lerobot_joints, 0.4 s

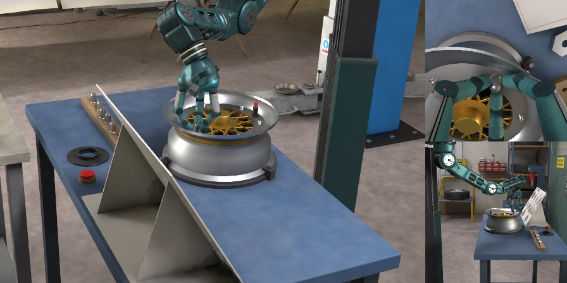R joints -59 53 54 41 -101 103, 311 512 132, 0 0 -100, 83 -56 1, 18, tips 0 -17 153, 16 9 153, -15 8 153. Torso joints 745. Base. Camera 264 2001 813, 1 -90 -44, -100 -3 4
{"j1.pos": -58.6, "j2.pos": 52.9, "j3.pos": 53.7, "j4.pos": 40.6, "j5.pos": -101.3, "j6.pos": 102.7, "grip.pos": 12, "thumb_x.pos": 0.0, "thumb_y.pos": -17.2, "thumb_z.pos": 152.9, "index_x.pos": 15.6, "index_y.pos": 9.0, "index_z.pos": 153.0, "middle_x.pos": -14.7, "middle_y.pos": 8.5, "middle_z.pos": 152.8, "t1.pos": 745.2, "forward.pos": 0.0, "left.pos": 0.0, "turn_left.pos": 0.0}

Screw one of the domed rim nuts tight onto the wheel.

{"j1.pos": -59.3, "j2.pos": 46.3, "j3.pos": 66.6, "j4.pos": 34.8, "j5.pos": -91.5, "j6.pos": 124.9, "grip.pos": 0, "thumb_x.pos": 0.0, "thumb_y.pos": 4.5, "thumb_z.pos": 140.9, "index_x.pos": -10.8, "index_y.pos": -5.9, "index_z.pos": 135.8, "middle_x.pos": 10.8, "middle_y.pos": -6.4, "middle_z.pos": 135.4, "t1.pos": 745.2, "forward.pos": 0.0, "left.pos": 0.0, "turn_left.pos": 0.0}
